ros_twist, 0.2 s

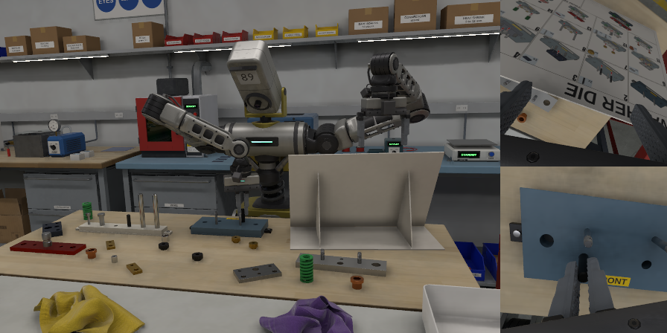R 279 -31 60, 0 0 -100, 35 -94 0, 11. L 335 396 294, 0 0 -100, -33 95 0, 110. Base. Camera 1572 344 467, -95 -25 -19, -25 97 -4

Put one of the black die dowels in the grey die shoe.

right_twist: {linear: {x: -0.002, y: -0.004, z: -0.023}, angular: {x: 0.00, y: 0.00, z: 0.00}}
right_gripper: {position: 0.000}
left_twist: {linear: {x: 0.000, y: 0.000, z: 0.000}, angular: {x: 0.00, y: 0.00, z: 0.00}}
left_gripper: {position: 0.110}
cmd_vel: {linear: {x: 0.000, y: 0.000}, angular: {z: 0.00}}
